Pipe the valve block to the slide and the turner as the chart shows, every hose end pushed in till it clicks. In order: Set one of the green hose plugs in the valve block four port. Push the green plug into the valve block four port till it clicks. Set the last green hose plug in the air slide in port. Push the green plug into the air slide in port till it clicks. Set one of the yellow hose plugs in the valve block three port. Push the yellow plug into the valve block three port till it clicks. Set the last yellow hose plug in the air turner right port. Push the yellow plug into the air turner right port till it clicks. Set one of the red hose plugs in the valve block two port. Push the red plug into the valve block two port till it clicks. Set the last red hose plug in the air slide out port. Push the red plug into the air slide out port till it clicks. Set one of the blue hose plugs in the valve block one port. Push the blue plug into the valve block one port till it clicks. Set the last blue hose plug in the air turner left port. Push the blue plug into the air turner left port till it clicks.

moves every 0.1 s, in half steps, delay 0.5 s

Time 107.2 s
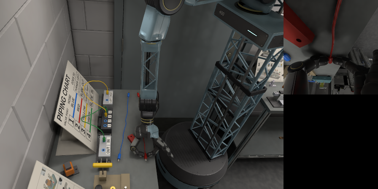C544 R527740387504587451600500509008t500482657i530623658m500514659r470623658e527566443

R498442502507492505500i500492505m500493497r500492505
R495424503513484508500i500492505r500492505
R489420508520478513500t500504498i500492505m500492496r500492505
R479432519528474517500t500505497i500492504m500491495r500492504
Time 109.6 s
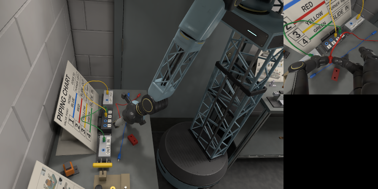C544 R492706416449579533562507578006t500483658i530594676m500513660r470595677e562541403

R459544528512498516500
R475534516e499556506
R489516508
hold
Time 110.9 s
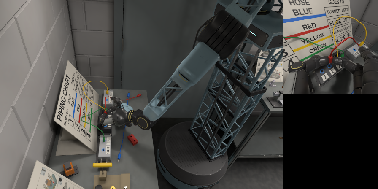C544 R472715431425548546553500585007t500483658i530593677m500513660r470593677e570575396

R500512502
R498510500
R500508500
hold
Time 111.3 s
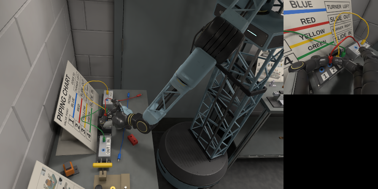C544 R472720431425546547553499585007t500483658i530595676m500513660r470595677e569582397

R500504500t500506497m500490495
Rt500507496m500489494
Rt500508496m500487493
Rt500509495m500485491
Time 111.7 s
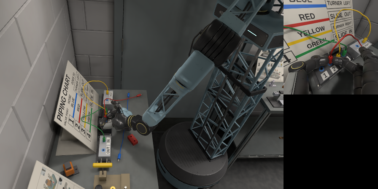C544 R472723431425546547553499585007t500483658i530594677m500513660r470594677e569584398

R502504500t500512493i500502499m500480488r500502499
R502510500t500519488m500471479
R502516500t500520487i500501499m500470477r500501499
R502518500m500469477
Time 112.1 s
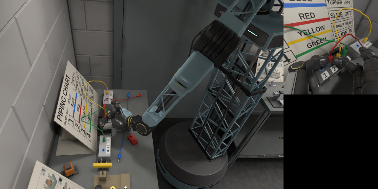C544 R472723431425546547553500585007t500484658i530594677m500513660r470594677e569585398

R502514500i500499500m500468477r500499500
R502508500
R502506500500500498500t500515491m500476485
R502504500t500504497m500492496
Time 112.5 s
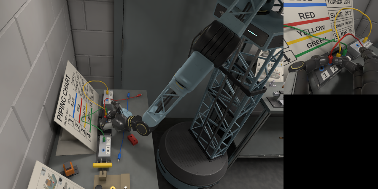C544 R472724431425546547553500585006t500484658i530596676m500513660r470596676e569585398

Rt500499500m500500499
Ri500501500m500501500r500501500
Rt500499500
Rt500498500m500501500
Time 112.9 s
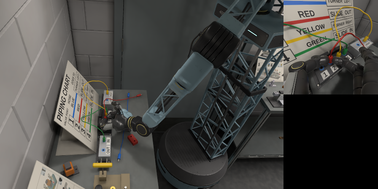C544 R472725431425546547553500585006t500484658i530595676m500513660r470595676e568586399

Rt500496500m500504500
Rt500495500m500505500
Rm500504500
Rt500499500i500514492r500514492
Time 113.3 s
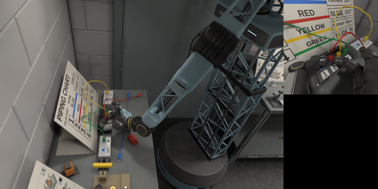C544 R472725430425546547553499585008t500483658i530595676m500514660r470595676e568586399

R500498500i500519489r500517490
R496486501i500518489r500517490
R493476503i500513491r500513491
R493472505i500510493r500511492e503476492
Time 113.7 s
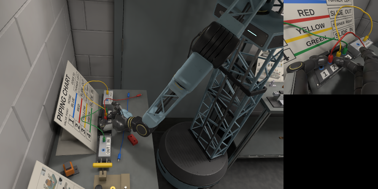C544 R472725430425546547553499585015t500479658i530596676m500518660r470596676e568586399

R495474505i500508494r500509493
Ri500505495r500507495
R498494502i500502498
Ri500504496
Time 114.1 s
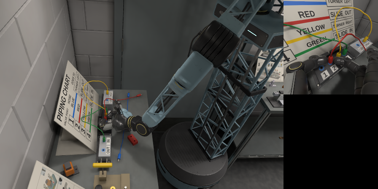C544 R472723431425546547553499585017t500479658i530614666m500519660r470613666e568585399

Rt500502500i500504496m500497500r500501499
Rt500505500i500504496m500495500
Rm500495500r500502498
Rt500504500m500495500
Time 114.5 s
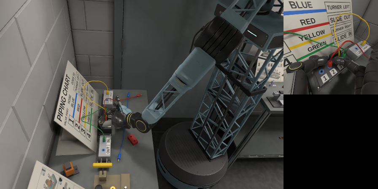C544 R471719431425547547553499585017t500479658i530621660m500519660r470624658e569581397

Rt500504500m500495500
Rm500495500
Rt500504500m500494500
Rt500504500m500494500
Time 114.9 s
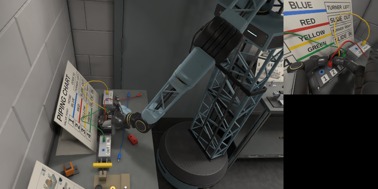C544 R471719431425547547553499585012t500481658i530620661m500516660r470623659e568581398

Rt500505499m500494499
Rt500500499m500498499
Rt500509494i500503498m500485490r500500499
Rt500516489i500499501m500474481r500497502
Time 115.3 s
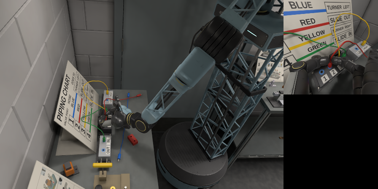C544 R471719431425546547553499585003t500485658i530620661m500511661r470622659e568581398

R500502500t500521485i500495504m500468474r500494505
R500506500t500519487i500491507m500471477r500494505
R502512500t500517489i500491507m500474480r500495504
R502518500t500513492i500492506m500478485r500495504
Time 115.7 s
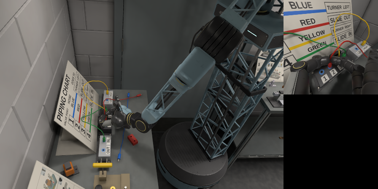C544 R471719431425546547553499585000t500486659i530620661m500509661r470622659e569581398

R502524502t500515491i500494504m500475483
R502528502t500517489m500473480r500497502
R504530503t500518488m500471478
Ri500498501
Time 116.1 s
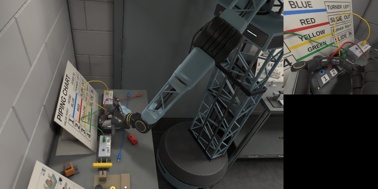C544 R471720431425546547553499585000t500489656i530615665m500505658r470613667e568581398

Ri500497502
Rt500518489i500496502m500471479
hold
R502518500t500517489i500499500m500472479
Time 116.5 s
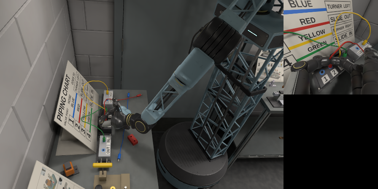C544 R470720431425546547553500585000t500489656i530607671m500506658r470607671e568582398

R502508500t500511493i500507496m500482487r500505496
R504496499t500499499i500515490m500500497r500510493
R513490492t500491502i500519486m500512502r500517487
R529478486t500490502i500515488m500513502
R550456482502496498500t500490502m500512502r500509492
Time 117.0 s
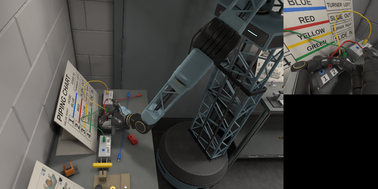C544 R470721431425547547553500585000t500489656i530603673m500506658r470606672e568583398

R561440484504490490500t500498501m500502501r500505495e549424461
R559442495503480478500t500498500m500501500
R549450512505474470500t500496500m500503500
R538468530503474466500t500496500
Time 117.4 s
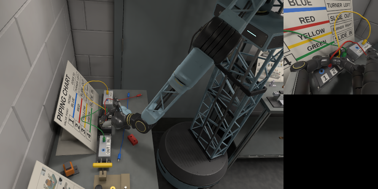C544 R471720431425547547553499585000t500486657i530615665m500510659r470613667e568581398

R530482539503478468500e500442502
R527492545501480468500e466440523
R525496545501480468500e427430549
R521498548499480465500e406424570
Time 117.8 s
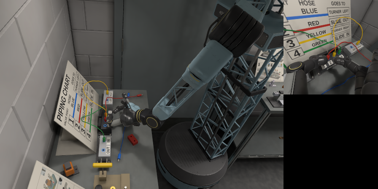C544 R483710427425552541545495589016t500479658i530624657m500518661r470623658e577567391

R521502548496482463500e409430577
R521502546496484463500e405434590
R519500544496486463500e398436607
R517504545494486463500e398442617
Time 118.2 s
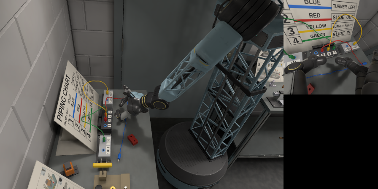C544 R490706434432567530526484595023t500476658i530624657m500522661r470624657e577553391

R515504547492486462500e405450623
R517504547492486460500e413458628
R516504549494488461500e418466633
R516506551494488459500e427476630
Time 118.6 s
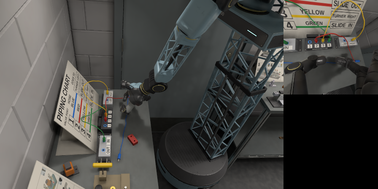C544 R495706443447582521509481598024t500476658i530624657m500523661r470624657e559539406

R519510560493486454500
R520510566493484452500
R521512570498482451500e447516615
R523514573500480451500e457532592
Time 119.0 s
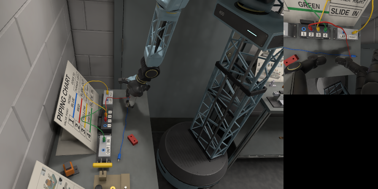C544 R500707453468594513494484599024t500476658i530624657m500523661r470624657e541529429

R524518579503480454500e465546569
R526522581507480455500e473558544
R527528583511478457500e478570523
R526538579514480462500e483584505
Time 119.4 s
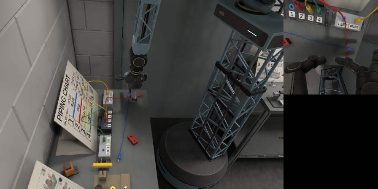C544 R505709465497600509480491598024t500476658i530624657m500523661r470624657e528527454

R520556562513482468500
R516570541513484472500
R507562521509490483500
R501542506505496493500
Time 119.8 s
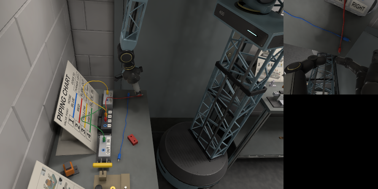C544 R511712481527595513464498593024t500476658i530624657m500523661r470624657e521535468

R500518500
hold
R500500498
hold
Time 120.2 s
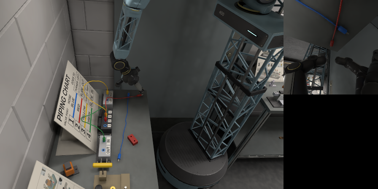C544 R516723494547584526452500588024t500476658i530624657m500523661r470624657e517554469

hold
R500502500
R500514502500506500500
R502526502500514500500
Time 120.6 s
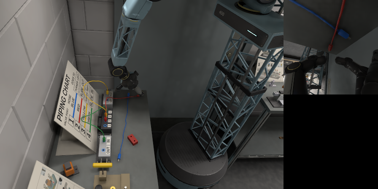C544 R516728495550582528450500587024t500476658i530624657m500523661r470624657e518562468

R502532502500518500500
R502532502500518500500
R502530500
R502530500
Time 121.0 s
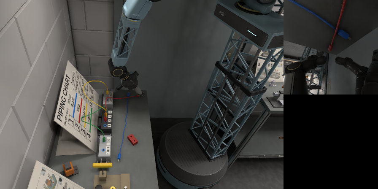C544 R516729495549582528451500587024t500476658i530624657m500523661r470624657e518562467

R500524498
R502520500
R500512500
hold
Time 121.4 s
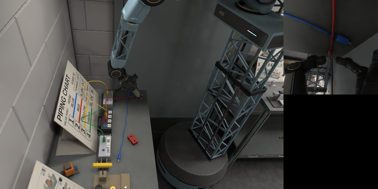C544 R517735496553582522461500592024t500476658i530624657m500523661r470624657e517568472

hold
Rt500505501m500496500
Rt500506501m500495500
hold
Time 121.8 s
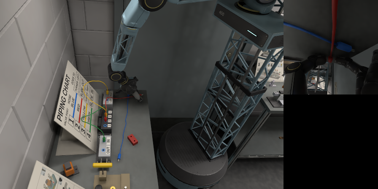C544 R517740495553582522461500592024t500476657i530624657m500522660r470624657e517573472

Rm500495500
Rt500502500m500495500
Rt500502501
Rt500502501m500495501
